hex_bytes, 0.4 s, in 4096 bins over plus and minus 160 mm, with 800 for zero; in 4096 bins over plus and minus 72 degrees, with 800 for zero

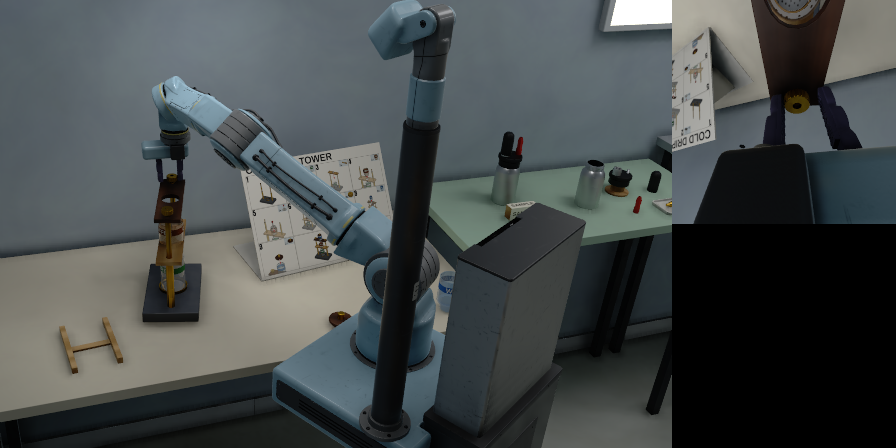R -322 863 1750, 2 100 1, -96 2 -27, 34. Base. Camera 1159, 3 49 87, 100 -6 0

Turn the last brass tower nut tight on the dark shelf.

7A77E58087F680352E87A800800800
